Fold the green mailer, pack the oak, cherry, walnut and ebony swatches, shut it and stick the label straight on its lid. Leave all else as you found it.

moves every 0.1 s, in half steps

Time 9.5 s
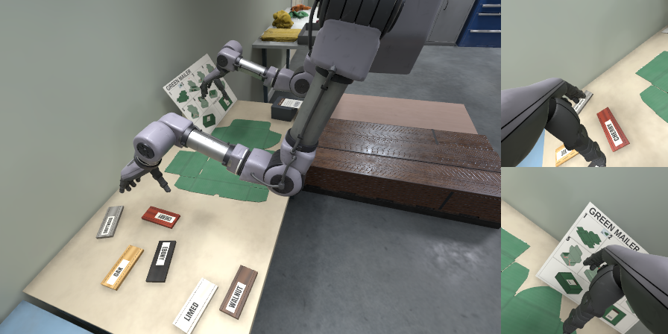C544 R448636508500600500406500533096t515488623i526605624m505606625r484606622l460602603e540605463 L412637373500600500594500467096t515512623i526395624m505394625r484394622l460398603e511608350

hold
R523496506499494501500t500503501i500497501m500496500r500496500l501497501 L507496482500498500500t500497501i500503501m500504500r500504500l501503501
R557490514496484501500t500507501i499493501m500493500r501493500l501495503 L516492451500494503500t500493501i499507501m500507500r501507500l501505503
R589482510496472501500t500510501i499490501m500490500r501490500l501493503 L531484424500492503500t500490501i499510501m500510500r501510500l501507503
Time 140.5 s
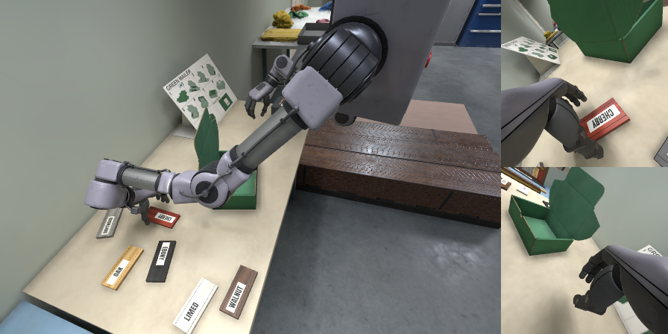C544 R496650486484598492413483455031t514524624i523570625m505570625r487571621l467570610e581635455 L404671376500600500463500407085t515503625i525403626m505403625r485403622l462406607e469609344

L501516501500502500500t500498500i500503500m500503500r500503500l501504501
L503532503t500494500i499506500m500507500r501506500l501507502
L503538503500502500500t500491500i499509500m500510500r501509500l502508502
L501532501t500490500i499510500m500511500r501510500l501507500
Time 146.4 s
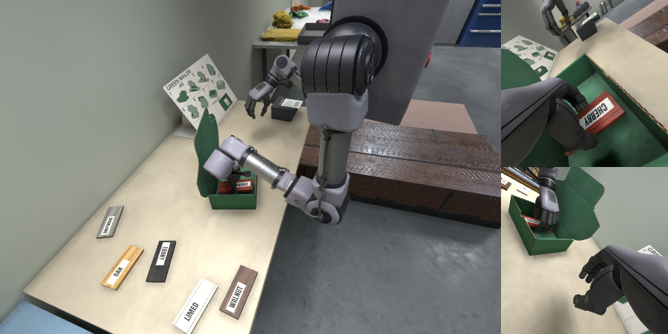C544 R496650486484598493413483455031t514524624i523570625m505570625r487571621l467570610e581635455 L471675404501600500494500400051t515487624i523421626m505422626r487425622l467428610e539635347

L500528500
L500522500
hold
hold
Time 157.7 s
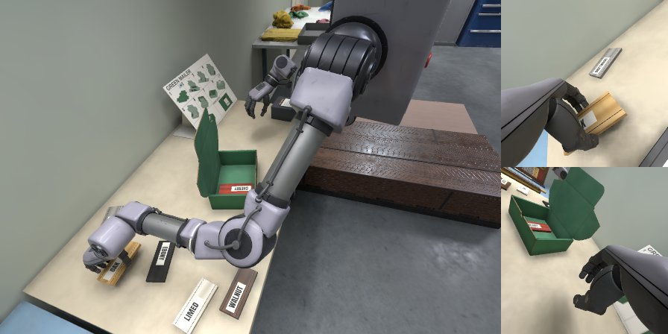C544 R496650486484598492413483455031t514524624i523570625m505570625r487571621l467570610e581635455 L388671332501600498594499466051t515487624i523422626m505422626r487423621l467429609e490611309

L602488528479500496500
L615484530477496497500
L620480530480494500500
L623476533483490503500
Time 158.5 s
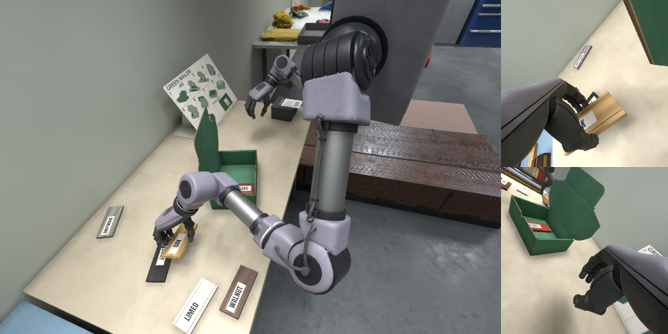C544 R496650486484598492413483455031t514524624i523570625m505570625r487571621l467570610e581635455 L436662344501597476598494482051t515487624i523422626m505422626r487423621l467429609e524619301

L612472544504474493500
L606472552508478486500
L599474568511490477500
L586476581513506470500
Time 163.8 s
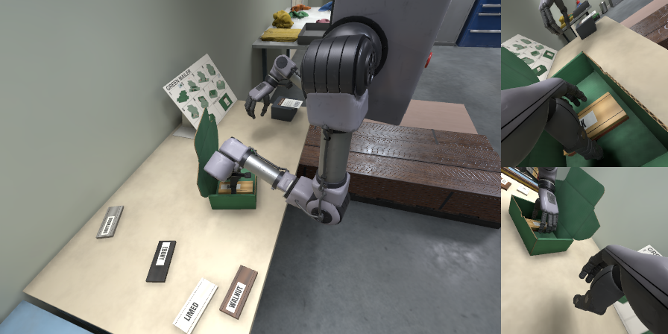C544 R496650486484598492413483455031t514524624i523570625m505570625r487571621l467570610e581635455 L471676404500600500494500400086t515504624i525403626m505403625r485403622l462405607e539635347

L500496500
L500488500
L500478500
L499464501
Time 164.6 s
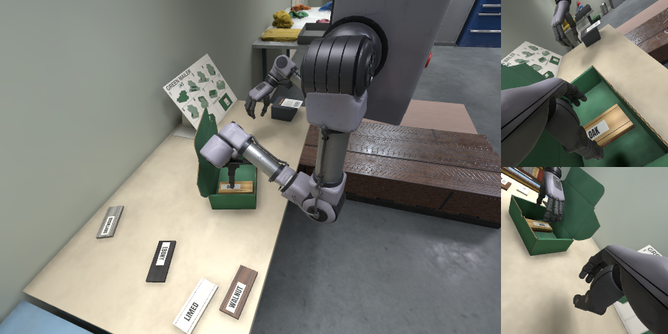C544 R496650486484598492413483455031t514524624i523570625m505570625r487571621l467570610e581635455 L471659404500600500495500400086t515504624i525403626m505403625r485403622l462405607e537636348

L506460483490470490500
L511478472484456487500
L514486463482446484500
L513488459480442483500
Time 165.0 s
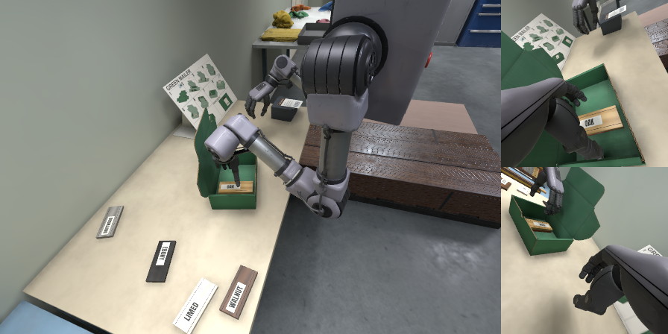C544 R496650486484598492413483455031t514524624i523570625m505570625r487571621l467570610e581635455 L474654397512599491528488405086t515504624i525403626m505403625r485403622l462405607e540635351

L510490456480440483500
L507494456480438486500
L506496455480436489500
L501498453482438490500
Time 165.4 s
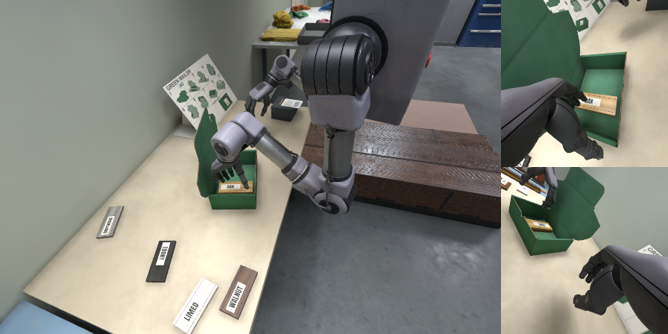C544 R496650486484598492413483455031t514524624i523570625m505570625r487571621l467570610e581635455 L476653388527595487565472429086t515504624i525403626m505403625r485403622l462405607e545635354

L499498453482438493500
L493498451483438497500
L493500451484436501500
L489502446483436506500
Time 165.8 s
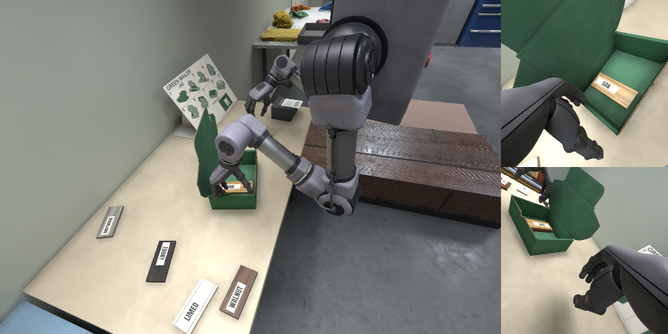C544 R496650486484598492413483455031t514524624i523570625m505570625r487571621l467570610e581635455 L475653377534594491588465469086t515504624i525403626m505403625r485403622l462405607e548634352

L486504446486438508500
L479504442487440516500
L467506434490442524500
L448508425492452534500
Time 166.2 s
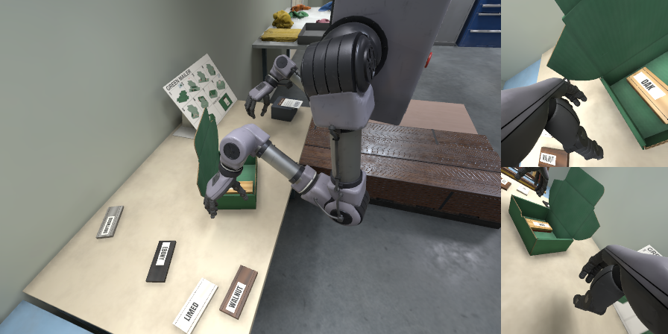C544 R496650486484598492413483455031t514524624i523570625m505570625r487571621l467570610e581635455 L469654365524597496596477512086t515504624i525403626m505403625r485403622l462405607e550634344

L425508422493472538500
L409508426493496535500
L398510435492516531500
L391512442490528524500
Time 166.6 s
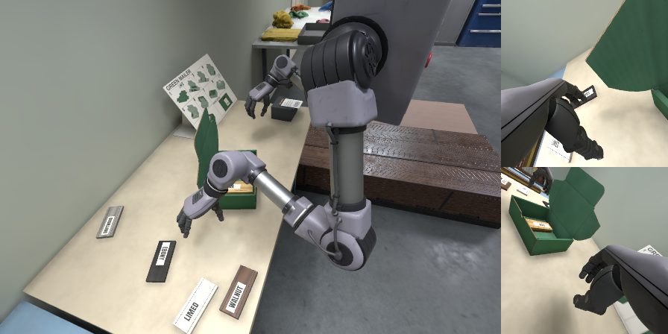C544 R496650486484598492413483455031t514524624i523570625m505570625r487571621l467570610e581635455 L449656350501600491599501513086t515504624i525403626m505403625r485403622l462405607e540626314

L390516446489534514500
L385520448493534507500
L388526451501526499500
L395532452511516494500
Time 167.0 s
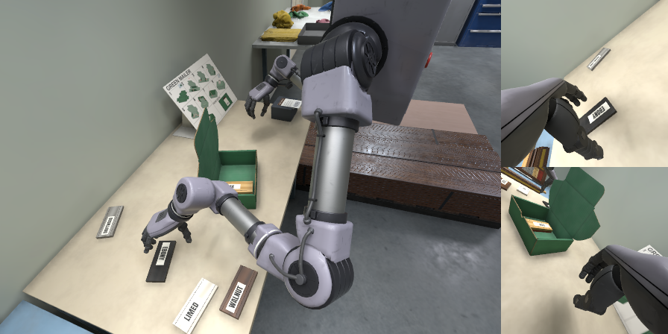C544 R496650486484598492413483455031t514524624i523570625m505570625r487571621l467570610e581635455 L426660339496599489600503492086t515504624i525403626m505403625r485403622l462405607e518609291

L411538459520504492500
L438544472521498493500
L470550487
L494544497
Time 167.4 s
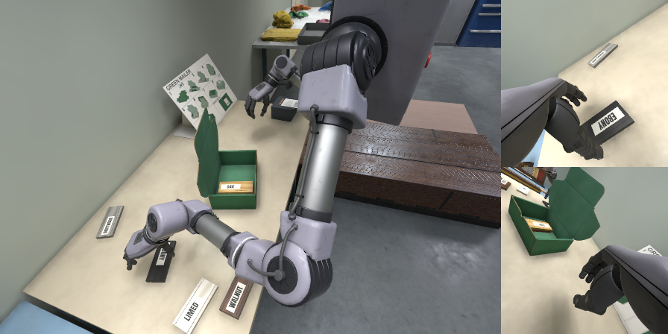C544 R496650486484598492413483455031t514524624i523570625m505570625r487571621l467570610e581635455 L415670334500600500600500492086t515504624i525403626m505403625r485403622l462405607e509606291

hold
L500506500500500500500
hold
hold
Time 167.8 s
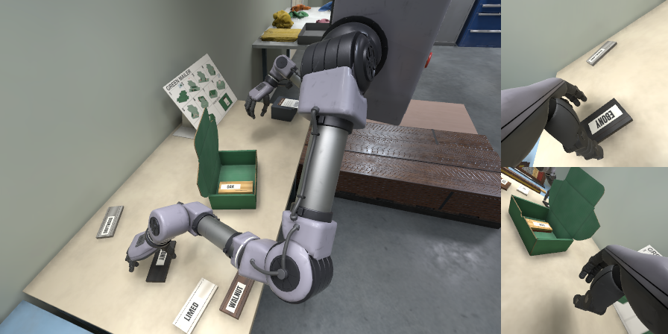C544 R496650486484598492413483455031t514524624i523570625m505570625r487571621l467570610e581635455 L415671334500600500600500492086t515504624i525403626m505403625r485403622l462405607e510609293

L501516504500496500500t500497500i500503500m500503500r500504500l501503501
L501532504500492500500t500494500i499506500m500507500r501507500l501506502
L501536504t500491500i499509500m500510500r501510500l502508502
L499532501t500490500i499510500m500511500r501510500l502508502
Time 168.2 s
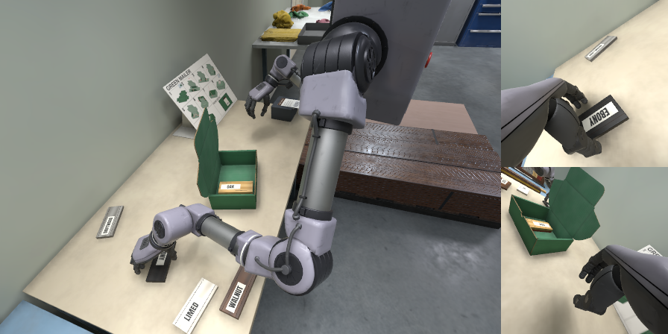C544 R496650486484598493413483455031t514524624i523570625m505570625r487571621l467570610e581635455 L415677335500600500600500496070t515496625i524411626m505411625r486412622l463412609e512614298

L499520499t500489500i499510500m500511500r501510500l502509501
L500512500t500490500i499510500m500510500r501511500l502510500
Lt500490500i500505500m500505500r500505500l501504500
L500502500t500502500i500504500m500500499r500505500l501503500
Lt501488499i500506499m500504499r500501500l501503500
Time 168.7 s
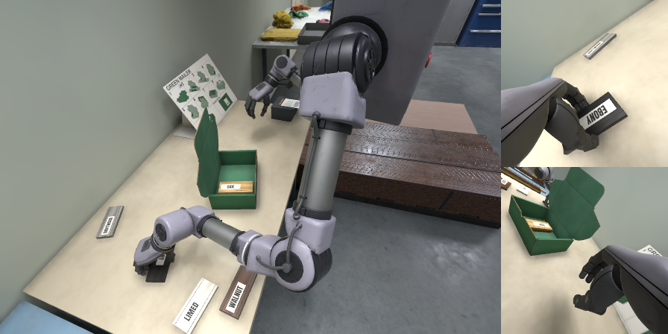C544 R496650486484598492413483455031t514524624i523570625m505570625r487571621l467570610e581635455 L415679335500600500600500496054t515489625i523420626m505420625r486421622l465422610e513616300

Lt502472494i499514497m500508498r500503500
Lt504459489i499519496m500511498r500505499
Lt503461489
Lt503461489i498522496m500514498l500502500
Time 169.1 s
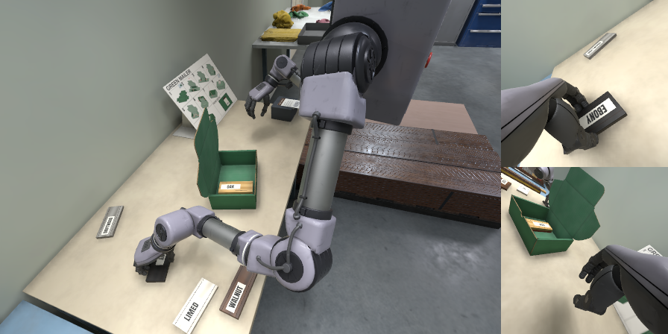C544 R496650486484598492413483455031t514524624i523570625m505570625r487571621l467570610e581635455 L415679335500600500600500496050t515486624i523421625m505421625r486422622l466426609e513616300

Lt503463490i498521496m500513498l501503500
Lt503467492i499519497m500512498r500505499
L500500500t502471493i499516497m500511497r500504500
L500494500t502476495i499514498m500509498r500503500
L500484500t501479496i499512498m500508498
L500468500t501480497i499511499
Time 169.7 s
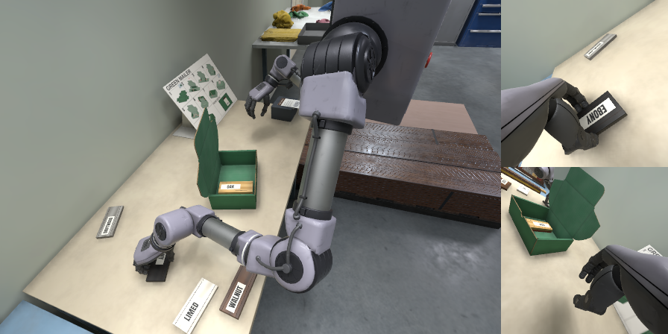C544 R496650486484598492413483455031t514524624i523570625m505570625r487571621l467570610e581635455 L415678335500600500600500496051t515487624i523421625m505421625r487423622l467428609e512615299

L500458500
L500468500t502478496i499512498
L500488500t502475496i499513498m500509498
Lt502474495i499514498
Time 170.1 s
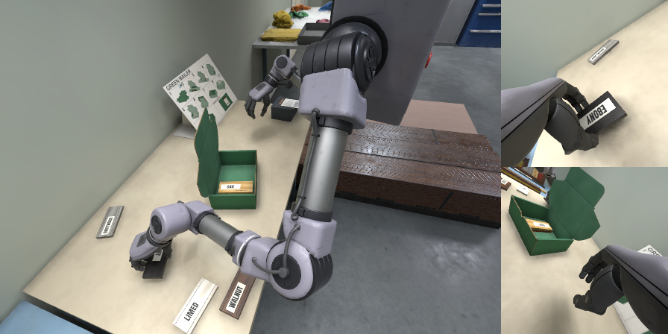C544 R496650486484598492413483455031t514524624i523570625m505570625r487571621l467570610e581635455 L415672335500600500600500496051t515487624i523422625m505421625r487423622l467428609e511611295

Lt502472495m500510498r500503500
L504498501i499515498
L534494511497506503500
L568488523493512504500t503473495
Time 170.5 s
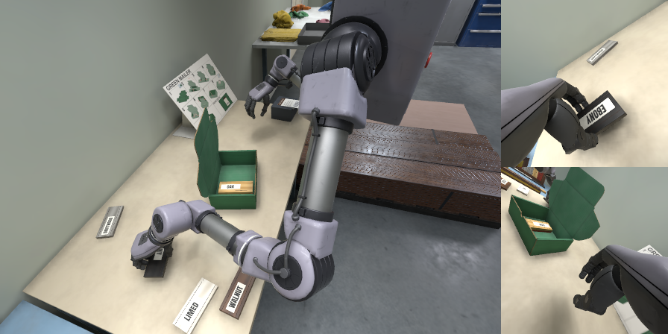C544 R496650486484598492413483455031t514524624i523570625m505570625r487571621l467570610e581635455 L417671336499600499600501494051t514486624i523421626m505421626r487424622l467428609e513610294

L596482531493516504500
L606478535496518504500t503475495
L612474541497520506500
L610472545499520507500
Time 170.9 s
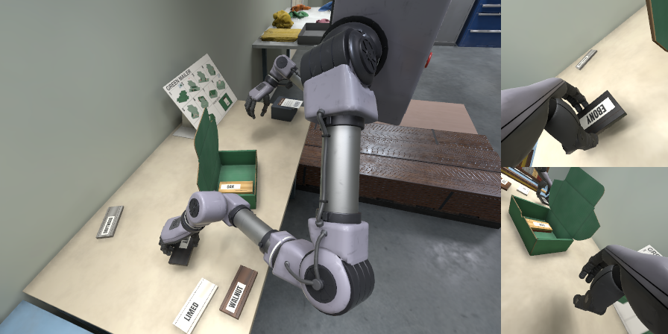C544 R496650486484598492413483455031t514524624i523570625m505570625r487571621l467570610e581635455 L438667343495600495598504482051t515486624i523421626m505421626r487425622l467428609e527607288

L607468554504520507500
L598466561510520507500i499514497
L583464572516520504500
L569468583520522503500t502476495
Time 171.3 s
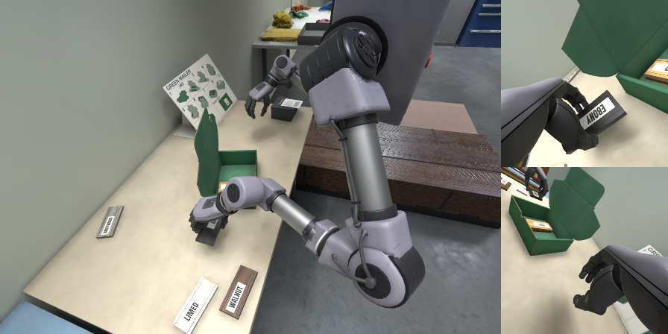C544 R496650486484598492413483455031t514524624i523570625m505570625r487571621l467570610e581635455 L459660356489599502594511469051t515486624i523421625m505421626r487425622l467428609e548611293

L552476586518526501500t502475495i499514498
L537484582514528500500t503474495
L525492576508532497500
L518498572503536497500
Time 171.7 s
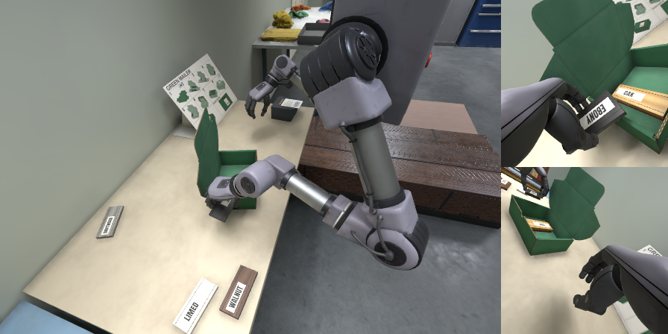C544 R496650486484598493413483455031t514524624i523570625m505570625r487571621l467570610e581635455 L468656372490599513587515453051t515486624i523421625m505421626r487425622l467428609e562620312

L513498572497544497500
L510498572493550499500
L507496569490556501500
L504494566489560500500
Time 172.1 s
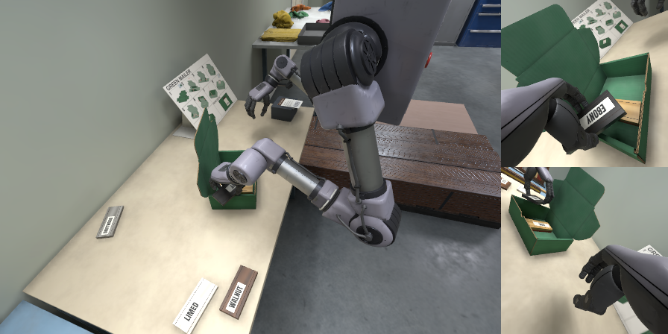C544 R496650486484598493413483455031t514524624i523570625m505570625r487571621l467570610e581635455 L471656387495599510566511426051t515486624i523421625m505421626r487425622l467428609e558628328

L501494561489564500500
L499496558489566500500
L500498551490564499500
L500500548492562497500
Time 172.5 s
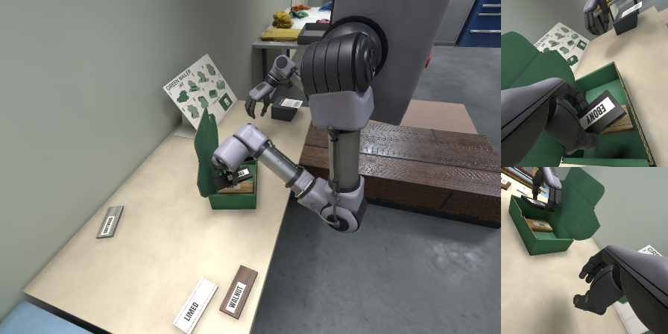C544 R496650486484598493413483455031t514524624i523570625m505570625r487571621l467570610e581635455 L471655398498600503527504404051t515486624i523421625m505421626r487425622l467428610e545634341

L499502538494554497500
L497506528496544496500
L500522514497526497500
L500534506
